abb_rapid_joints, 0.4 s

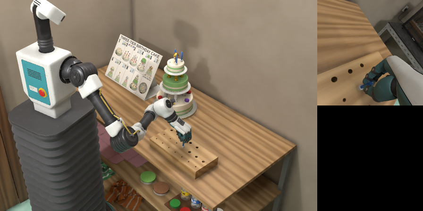R joints -15 44 106 5 -86 90, 327 -521 103, 0 0 -100, 24 -97 0, 0, tips 15 39 124, 24 53 126, 6 54 125, -10 40 63, -21 39 57. Torso joints 446. Base. Camera -1126 -1283 1443, 70 44 -57, 53 -85 0
MoveAbsJ [-15.3,44.2,106.5,5.1,-85.9,89.9], vmax, fine, tool0;
g_MoveTo 0.0;
Set_thumb [15.0,39.1,124.1];
Set_index [23.9,52.6,126.0];
Set_middle [6.4,54.0,125.4];
Set_ring [-9.7,40.1,63.3];
Set_little [-20.9,39.0,57.3];
Set_torso [446.4];
Set_base [0.0,0.0,0.0];

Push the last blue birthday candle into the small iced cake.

MoveAbsJ [-14.9,43.8,106.2,4.9,-85.9,89.5], vmax, fine, tool0;
Set_thumb [15.9,43.7,123.4];
Set_index [22.8,48.5,125.0];
Set_middle [5.6,50.1,124.5];
Set_ring [-9.7,40.4,61.2];
Set_little [-20.9,40.0,55.3];
